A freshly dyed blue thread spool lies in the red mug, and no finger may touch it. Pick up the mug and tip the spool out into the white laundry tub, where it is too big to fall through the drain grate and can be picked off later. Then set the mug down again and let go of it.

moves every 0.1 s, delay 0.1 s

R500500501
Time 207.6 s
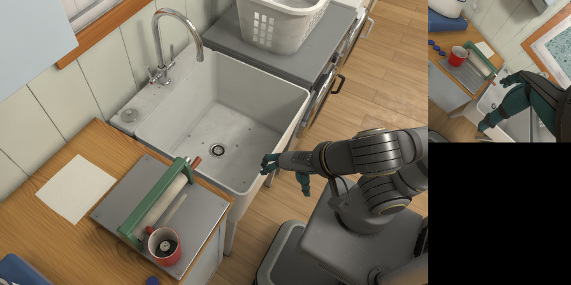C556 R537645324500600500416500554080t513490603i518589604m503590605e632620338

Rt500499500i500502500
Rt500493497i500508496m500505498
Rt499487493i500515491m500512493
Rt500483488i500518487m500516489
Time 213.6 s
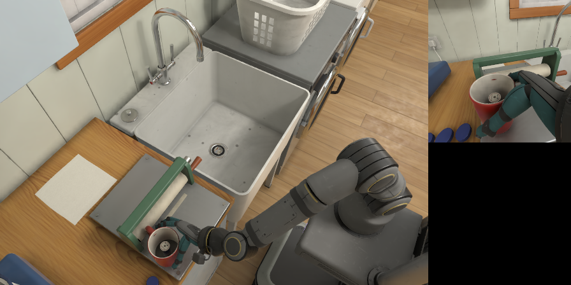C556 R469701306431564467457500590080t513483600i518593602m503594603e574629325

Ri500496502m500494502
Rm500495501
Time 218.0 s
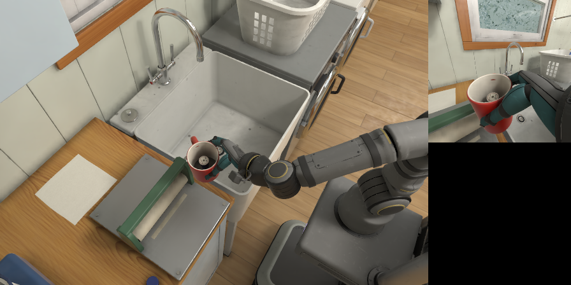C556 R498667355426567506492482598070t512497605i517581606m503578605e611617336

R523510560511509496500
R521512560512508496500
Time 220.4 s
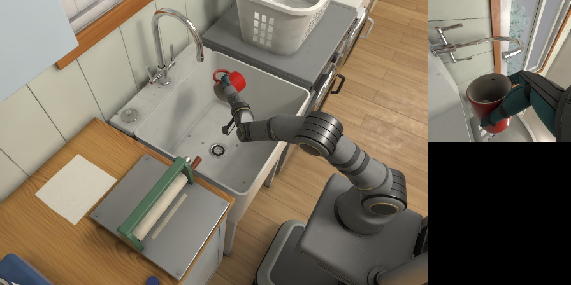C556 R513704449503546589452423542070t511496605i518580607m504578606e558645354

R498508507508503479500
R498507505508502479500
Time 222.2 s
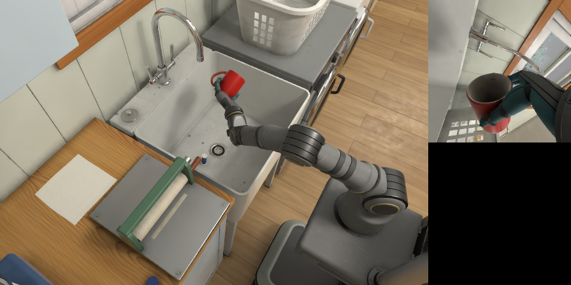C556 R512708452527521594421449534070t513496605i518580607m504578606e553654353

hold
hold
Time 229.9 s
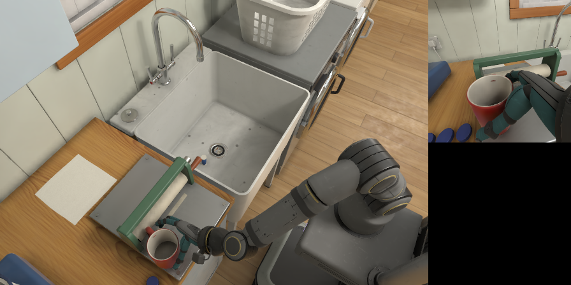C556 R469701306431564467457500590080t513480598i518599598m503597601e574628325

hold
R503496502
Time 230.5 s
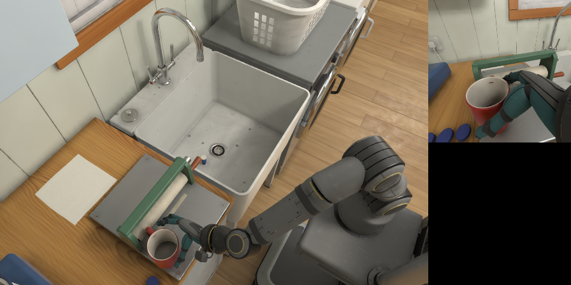C556 R473696308431564467457500590080t513482599i518597600m503597601e580625327

R528456514
R525460512
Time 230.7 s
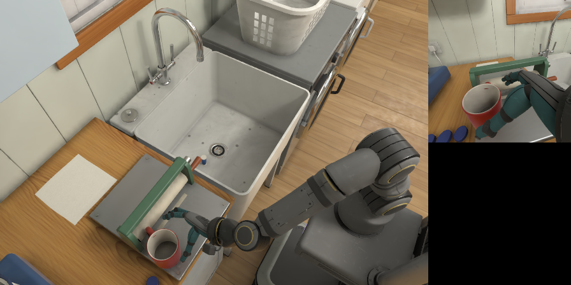C556 R477689310431564467457500590080t513482599i518597600m503597601e587621330

R520468510
R512480507
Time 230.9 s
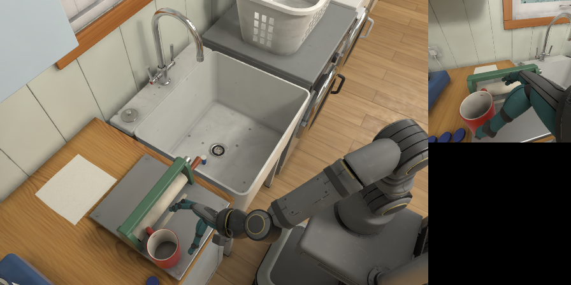C556 R482682312431564467457500590080t513482599i518597600m503597601e594619332

R505490504
hold
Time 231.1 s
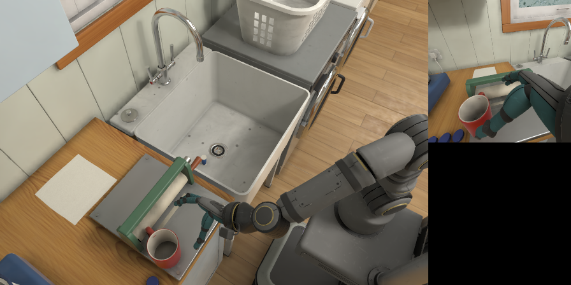C556 R484679313431564467457500590080t513482599i518597600m503597601e596618332

hold
hold
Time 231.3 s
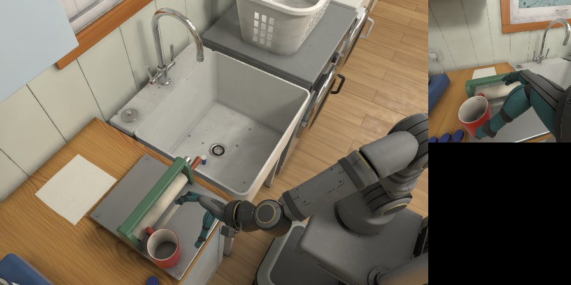C556 R484678313431564467457500590080t513482599i518597600m503597601e596618332

hold
hold
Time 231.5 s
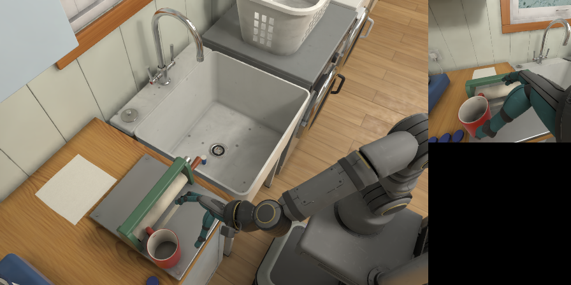C556 R484678313431564467457500590080t513482599i518597600m503597601e596618332

hold
hold
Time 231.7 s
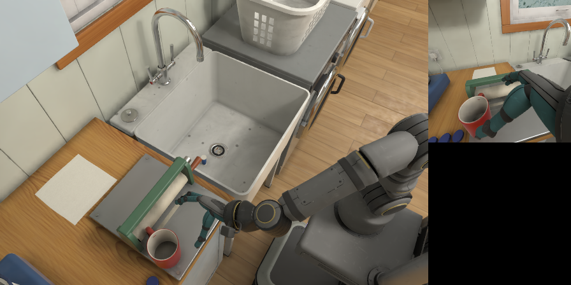C556 R484678313431564467457500590080t513482599i518597600m503597601e596618332

hold
hold
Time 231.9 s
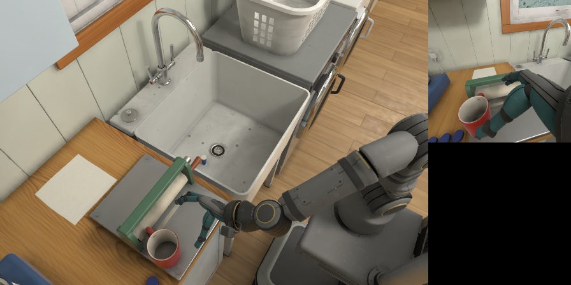C556 R484678313431564467457500590080t513482599i518597600m503597601e596618332

done
